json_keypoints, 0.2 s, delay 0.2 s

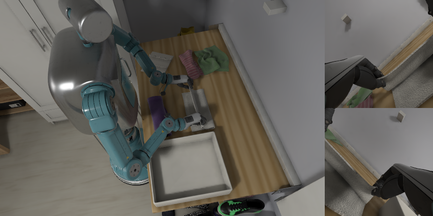R 462 -166 850, 53 5 -84, 84 9 54, 0, tips 15 36 125, 21 49 125, 5 47 125. L 464 86 850, 54 -5 -84, -84 8 -54, 0, tips 15 -38 126, 22 -53 127, 5 -49 126. Base. Camera 252 -715 1915, 2 55 -84, 98 -19 -11
{"right": {"points": [397.6, -171.8, 951.1, 453.2, -166.9, 844.4, 470.0, -165.1, 855.1], "thumb": [15.4, 35.5, 125.5], "index": [21.2, 49.4, 125.3], "middle": [5.3, 47.3, 124.9]}, "left": {"points": [399.6, 91.8, 950.8, 456.0, 86.9, 844.5, 472.7, 85.3, 855.3], "thumb": [14.8, -37.5, 125.7], "index": [22.3, -53.1, 126.5], "middle": [5.1, -49.3, 125.5]}, "base": [0.0, 0.0, 0.000]}

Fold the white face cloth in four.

{"right": {"points": [375.0, -173.0, 921.4, 432.9, -167.3, 816.0, 449.5, -165.6, 827.1], "thumb": [17.6, 64.1, 113.9], "index": [19.5, 33.5, 118.7], "middle": [4.9, 40.6, 121.3]}, "left": {"points": [377.6, 92.1, 921.9, 435.8, 87.4, 816.6, 452.3, 85.8, 827.7], "thumb": [18.0, -66.5, 113.7], "index": [19.0, -33.2, 117.4], "middle": [4.7, -41.6, 121.3]}, "base": [-0.1, 0.0, 0.000]}
